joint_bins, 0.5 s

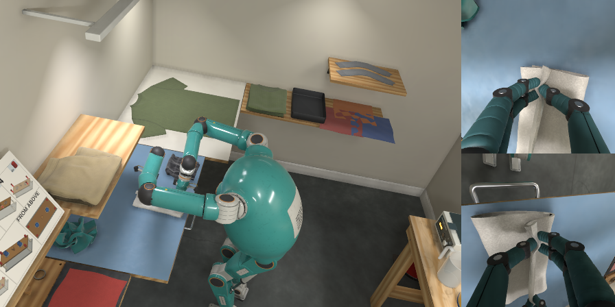R joints 105 36 -76 120 75 -72 8, 359 89 851, 6 33 -94, -19 93 31, 0, tips 0 -10 146, 12 6 147, -12 6 147. L joints 109 41 -79 92 -104 101 -7, 541 103 856, 16 34 -93, 18 -93 -31, 0, tips 0 9 145, 12 -5 147, -12 -5 147. Torso joints 403. Base. Camera -162 1332 2351, 18 -75 -64, -93 -33 13

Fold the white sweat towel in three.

117 143 130 133 133 137 115 0 128 128 128 128 128 128 128 128 128 130 107 125 96 134 133 118 0 128 128 128 128 128 128 128 128 128 128 128 128 128
